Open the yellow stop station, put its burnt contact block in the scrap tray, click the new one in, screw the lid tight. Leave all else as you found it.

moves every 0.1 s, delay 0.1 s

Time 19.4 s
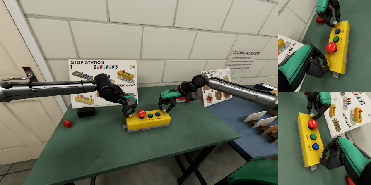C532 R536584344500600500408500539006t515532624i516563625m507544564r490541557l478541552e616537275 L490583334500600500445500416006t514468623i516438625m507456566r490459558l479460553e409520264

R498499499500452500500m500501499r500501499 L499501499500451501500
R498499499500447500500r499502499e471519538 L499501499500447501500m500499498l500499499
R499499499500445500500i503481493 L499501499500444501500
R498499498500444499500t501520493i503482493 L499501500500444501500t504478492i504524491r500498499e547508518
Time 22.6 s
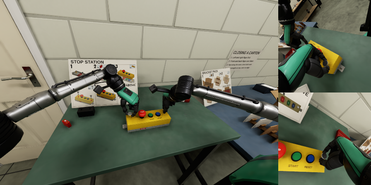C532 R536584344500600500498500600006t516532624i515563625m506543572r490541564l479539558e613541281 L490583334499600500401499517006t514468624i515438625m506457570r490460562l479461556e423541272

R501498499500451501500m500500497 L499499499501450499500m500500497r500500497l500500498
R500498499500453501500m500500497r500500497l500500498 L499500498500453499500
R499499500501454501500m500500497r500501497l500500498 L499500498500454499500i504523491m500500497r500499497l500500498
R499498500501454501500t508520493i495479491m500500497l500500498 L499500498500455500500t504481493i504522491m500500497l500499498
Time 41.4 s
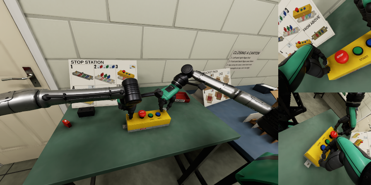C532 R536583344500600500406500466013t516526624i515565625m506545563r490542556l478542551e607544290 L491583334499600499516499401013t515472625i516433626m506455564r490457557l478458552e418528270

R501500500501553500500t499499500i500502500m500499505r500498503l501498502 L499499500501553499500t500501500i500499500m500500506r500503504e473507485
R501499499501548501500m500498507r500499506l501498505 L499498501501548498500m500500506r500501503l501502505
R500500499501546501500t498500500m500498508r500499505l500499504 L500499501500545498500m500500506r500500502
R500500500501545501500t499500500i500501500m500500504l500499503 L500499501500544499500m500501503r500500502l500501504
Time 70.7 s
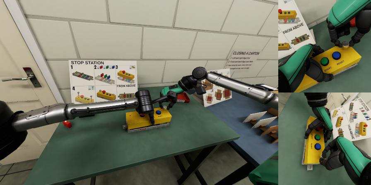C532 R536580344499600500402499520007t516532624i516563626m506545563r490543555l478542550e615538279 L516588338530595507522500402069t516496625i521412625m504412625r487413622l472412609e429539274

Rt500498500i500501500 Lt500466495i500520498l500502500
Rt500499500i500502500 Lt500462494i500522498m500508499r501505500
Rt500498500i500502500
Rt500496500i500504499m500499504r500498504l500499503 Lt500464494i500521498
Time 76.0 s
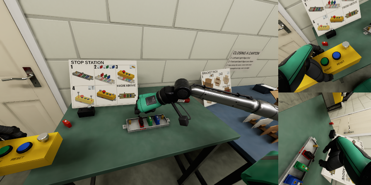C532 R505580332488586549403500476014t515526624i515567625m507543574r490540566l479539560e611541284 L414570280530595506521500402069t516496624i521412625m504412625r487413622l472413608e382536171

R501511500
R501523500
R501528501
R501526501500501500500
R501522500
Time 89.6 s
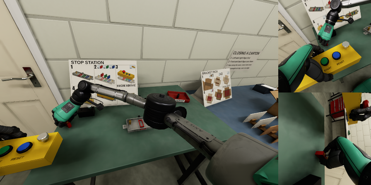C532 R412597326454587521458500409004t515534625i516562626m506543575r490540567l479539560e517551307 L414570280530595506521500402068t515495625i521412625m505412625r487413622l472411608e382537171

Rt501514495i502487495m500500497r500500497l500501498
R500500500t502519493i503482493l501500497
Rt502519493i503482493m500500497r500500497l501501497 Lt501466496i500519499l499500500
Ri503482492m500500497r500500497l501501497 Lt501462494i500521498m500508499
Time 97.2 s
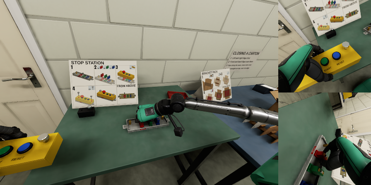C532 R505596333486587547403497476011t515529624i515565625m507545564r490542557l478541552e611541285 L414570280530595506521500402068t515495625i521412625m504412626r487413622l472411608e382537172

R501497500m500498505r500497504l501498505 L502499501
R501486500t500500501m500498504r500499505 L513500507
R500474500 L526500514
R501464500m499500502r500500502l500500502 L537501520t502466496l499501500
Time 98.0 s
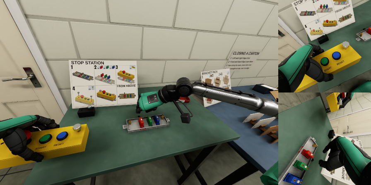C532 R507577333486588546403498475014t515526625i515567625m506542573r490540566l478539560e612538283 L434571291530595506521499402068t515495625i521412625m504412626r487413622l472412608e375536195

R529486510492486494500m500501501l501500500 L547501526t501463494i500521498l501505501e506495565
R533491512491484493500t500499500m500501501 L547501525t501461494i500522498m500509499e512496563
R535493513490484493500 L546502525t501462494i500521498e518496560
R536495513490485493500 L546501526t501463495l500501501
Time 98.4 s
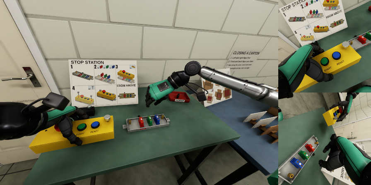C532 R519570337486593534409502458015t515526625i515568625m506543574r490540566l479539560e612537284 L454572302530595506521499402068t516495625i521412625m504412626r487413622l472414608e377535223

R536495512491484493500 L546501526
R536496512491484492500e488496516 L546502525
R536496513490484492500e486495517 L546501525
R535495513490485492500 L546501526501501500500t501461494i500522498l500503501e537496541
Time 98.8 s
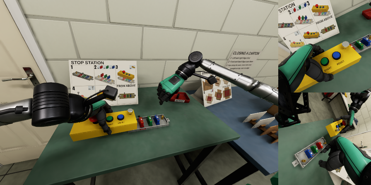C532 R534568342489598519422503437016t515525625i515568625m506543574r490540566l479539560e608536289 L474573314530595506521499402068t516495625i521412625m504412626r487413622l472413609e389534247

R535496513491485492500 L546501526e540496537
R532497512492486493500 L546501526e542498533
R527498509493488493500 L546500526e543500529
R516499505496493495500 L546500526t500460493r501505500l500501500e545500525
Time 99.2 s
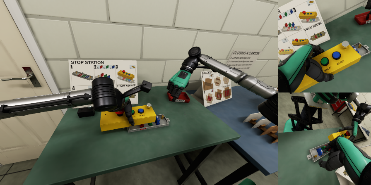C532 R549566347496600504438500422016t515525625i515568625m506543574r490540566l479539560e601535296 L495574325530595506520500402068t516495625i521412625m504412626r487413622l472413609e406533264

L544502524e545501521
L535508519e537504515
L523515514t499462494i500521498l501502500e525508509
L511520508t499464495i500520499m500508499e512510504
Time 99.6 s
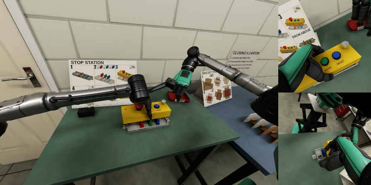C532 R553565348499600500443500418016t515525625i515568625m506543574r490540566l479539560e599534298 L513576335530595506520500402068t516495625i521412625m504412626r488413622l472413609e425534273

L504522503t499466495m500507499r500504500e504511501
L500522501t499466496i500519499l500503501e500511500
L499519500e499509500
L498512500t499464495i500520498m500508499
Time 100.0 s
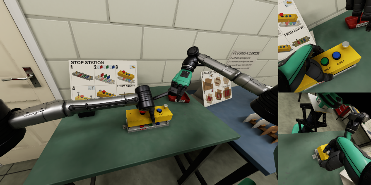C532 R553566348500600500443500418016t515525625i515568625m506543574r490540566l479539560e599534298 L517586338530595506520500402068t516495625i521412625m504412626r487413622l472413609e429538274

Lt499463494i500521498l500502500
Lt500461494i500522498m501509499r500505500
Lt500460493
L500499499l500503501
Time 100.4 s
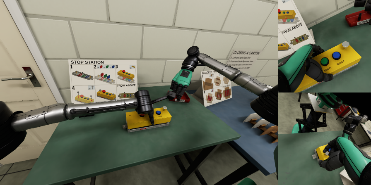C532 R553565348500600500443500418016t515525625i515568625m506543574r490540566l479539560e599534298 L516589338530595506520500402068t515495625i521412625m504412626r487413622l472414608e429539274

L500501499500501500500
L500503499499502501500t500461494l500502501
L500504499t499463494i500521498m500508499
L500505499
L500505499t499464495i500520499l500502500
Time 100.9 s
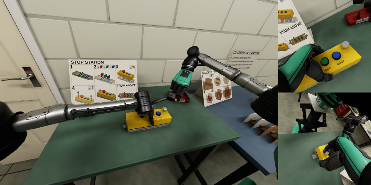C532 R553565348500600500443500418016t515525625i515568625m506543574r490540566l479539560e599534298 L517590337530595505519499402068t515495625i521412625m505412626r487413622l472413609e429540274

L500499500
L500497500t500465495i500519498m500507499r501504500
hold
hold
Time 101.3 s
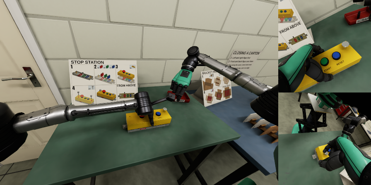C532 R553565348500600500443500418016t515525625i515568625m506543574r490540566l479539560e599534298 L517591337530595505519500402068t515495625i522412625m504412625r487413622l472413608e429540274

hold
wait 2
L500495499t501467496i499518499
L500491499
hold
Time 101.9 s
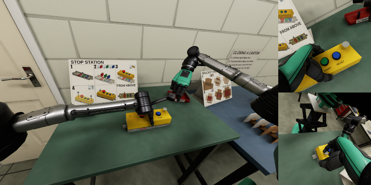C532 R553565348500600500443500418016t515525625i515568625m506543574r490540566l479539560e599534298 L516590337529595505519499402068t515495625i521412625m504412625r488413622l472413608e429540274

Li500518499
hold
L500498500
hold
L500500500
L500503500500499500500
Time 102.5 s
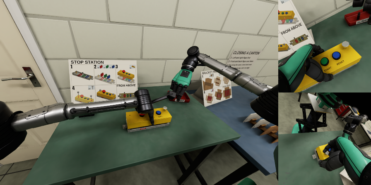C532 R553565348500600500443500418016t515525625i515568625m506543574r490540566l479539560e599534298 L516589337529595505519499402068t515495625i521412625m504412625r488413622l472413608e429539274

L500504500
L500503500
L500503500
L500503500
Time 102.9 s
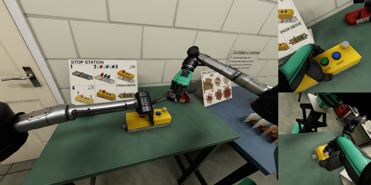C532 R553565348500600500443500418016t515525625i515568625m506543574r490540566l479539560e599534298 L517590337529595505520499402068t515495625i521412625m504412625r488413622l472413608e429540274

L500503500
L500503499t500466495i500520499l501502501
L500502499
hold
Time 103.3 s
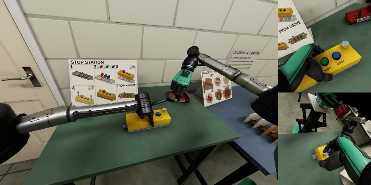C532 R553565348500600500443500418016t515525625i515568625m506543574r490540566l479539560e599534298 L517592338529595505520499402068t515495625i521412625m504412625r488413622l472413609e429541274

hold
L500500499t500474498i500515500m500506500r500503500l500501500
Lt500491500i500505500m500502500r500501500
Lt500501500i500499500m500499500r500499500l500499500
Lt500502500i500499500m500499500r500499500l500500501
Lt500502500i500498500m500498500r500498500l500499500
Lt500502500i500498500m500498500r500497500l500499500
Lt500505500i500494500m500495500r500494500l500495498
Lt499509500i500490500m500490500r500489500l500488495
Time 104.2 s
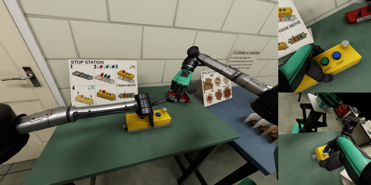C532 R553565348500600500443500418016t515525625i515568625m506543574r490540566l479539560e599534298 L517592338529595505519499402075t516499624i522409625m504409626r488409622l472409608e429541274

Lt499507500i499492500l500489495
Ll500494497
L500498500l499500500
L500487500l500502501
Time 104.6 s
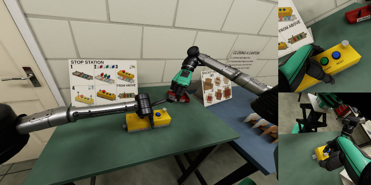C532 R553565348500600500443500418016t515525625i515568625m506543574r490540566l479539560e599534298 L517592337529595505519499402092t515507625i521400625m504400626r488399622l473398603e429542274

L499474500
L499463500e499481500
L497459500e498478499
L490464498
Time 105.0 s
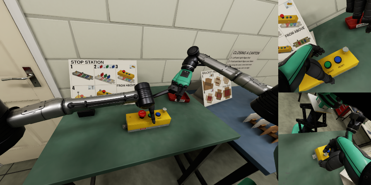C532 R553565348500600500443500418016t515525625i515568625m506543574r490540566l479539560e599534298 L516580337530595505520499402092t515507625i521400625m504400626r488399622l472400604e429537274

L484474496
L488486496
hold
hold
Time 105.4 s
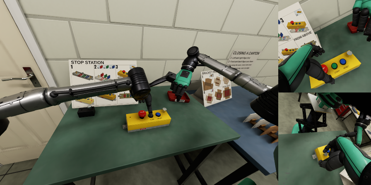C532 R553565348500600500443500418016t515525625i515568625m506543574r490540566l479539560e599534298 L512571336530595505520499402092t515507625i521400625m504400626r488399622l472400604e425532273

hold
L500500500
Ll500501501
Lm500507499r500502500
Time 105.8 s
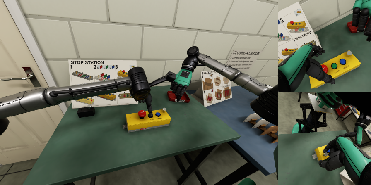C532 R553565348500600500443500418016t515525625i515568625m506543574r490540566l479539560e599534298 L512571336529595505520499402092t515507625i521400625m504400626r488399622l472400604e424532273

Lt500502499i497498499m500529493r500520498l500508503
Lt500504499i495496499m501550472r501546485l503532503
Lt500505499i495495499m502547457r502555460l507557484
Lm503527461r502539449l506551460
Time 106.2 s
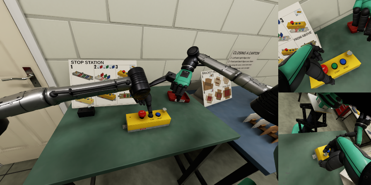C532 R553565348500600500443500418016t515525625i515568625m506543574r490540566l479539560e599534298 L512571336529595505520499402076t515509624i517396624m503440609r488433615l474421609e424532273

Lm502507478r502516463l505528456
Lm500502490l501504472
Lt500501500m500501494l500500490
Lm500501496r500500498
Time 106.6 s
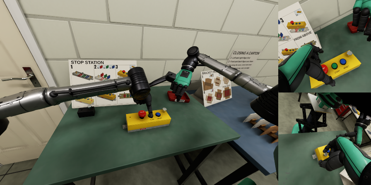C532 R553565348500600500443500418016t515525625i515568625m506543574r490540566l479539560e599534298 L512571336529595505520499402071t515512623i515396624m506456577r490460570l479461564e424532273

L494500501500499501500t500498501i500501500r500500498l500500498
L484500503499497502500r500500498l500500498
L476499504499496502500t500495501i500502500r500500497l500499497
L472499504499495503500t500496501i499502501
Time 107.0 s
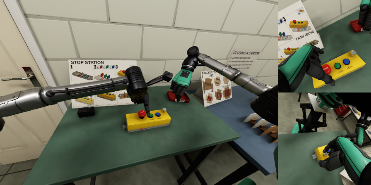C532 R553565348500600500443500418016t515525625i515568625m506543574r490540566l479539560e599534298 L507572337528596505522499403067t515510624i515401626m506456574r490460568l479461562e423532272

L471500505499495503500t501491502i500508501m500500498r500500497l500500497e486495494
L471500505499495503500t500497500i500500499m499500500r500500499l500500499
L471500505498495503500t500494501i500501500m500500499
L472499505498495503500t500501499i500496499m500500501
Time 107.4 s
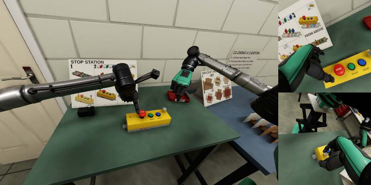C532 R554565348500600500443500418016t515525625i515568625m506543574r490540566l479539560e599534298 L495571339523597506530499404057t515503625i515406626m506456573r490460565l479461559e417530269

L471500505499495503500t500497499i500503499
L471500505499496503500i500502499r500500501
L471500505499496503500t500496500i500503500
L472501505499495503500t500497500i500501500e491496494
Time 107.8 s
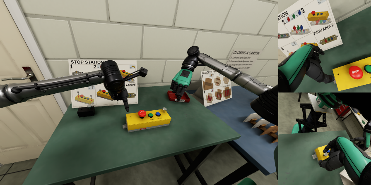C532 R553565348500600500443500418016t515525625i515568625m506543574r490540566l479539560e599534298 L482571341519598505536498407054t515500624i515407625m506456574r490460566l479461559e412530267

L472502505498495504500t500493501i500508501m500500499r500499499
L472501505498495503500t500498500i500501500m500500501r500499500
L471502505499495503500t500495500i500504500
L471503505499495503500m500500501
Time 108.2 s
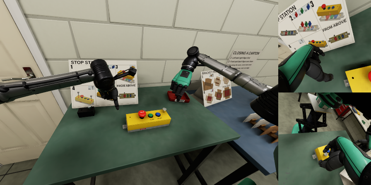C532 R553566348500600500443500418016t515525625i515568625m506543574r490540566l479539560e599534298 L469572344514599504543497410047t515495625i515411626m506456574r490460566l479461559e408530264

L471503505499495503500t500492500i500509500
L471503505499495503500t500496500i500504500
L472503505499495503500t500496500i500508500e494496495
L472504505498495503500t500497500i500504500e495497496
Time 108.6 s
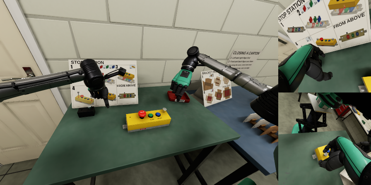C532 R553565348500600500443500418016t515525625i515568625m506543574r490540566l479539560e599534298 L457574346510599503550498413038t515489625i515417626m506456575r490459566l479461559e404530262

L472503505499495503500t500492500i500504500
L471504505499495504500t500497500i500505500
L471503505499495504500t500493500i500505500
L472504505499495503500t500497500i500506500
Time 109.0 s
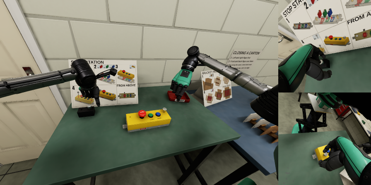C532 R553565348500600500443500418016t515525625i515568625m506543574r490540566l479539560e599534298 L444575348505600502556499417030t515484625i515423626m506456575r490459566l479461559e401530260

L472504505499495503500t500496500i500506500
L474504505499496503500t500496500i500506500
L482503503499497502500t500496500
L492501501t500495500
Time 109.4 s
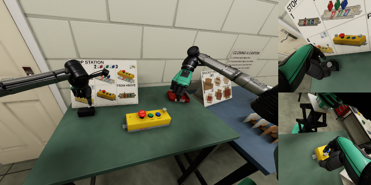C532 R553565348500600500443500418016t515525625i515568625m506543574r490540566l479539560e599534298 L432577350501600500561500421022t515479625i515430626m506456575r490459566l479461559e400531258

Lt500496499i500506499m500500499
Lt500498500i500501500
hold
hold
